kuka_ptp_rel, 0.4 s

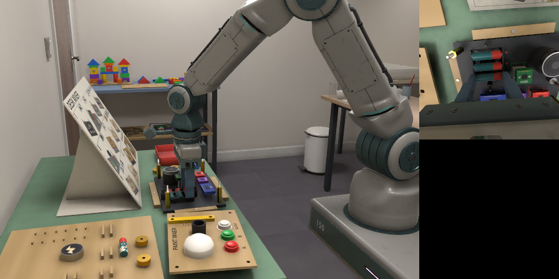R joints -3 29 -36 114 24 44 -45, 468 -196 36, 0 0 -100, -2 -100 0, 49. Torso joints 435. Base. Camera 640 666 423, -25 -93 -29, -97 26 0

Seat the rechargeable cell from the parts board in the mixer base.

PTP_REL {A1 -0.29, A2 -0.51, A3 -0.30, A4 -0.14, A5 -0.50, A6 0.54, A7 0.41}
GRIP(63.7)
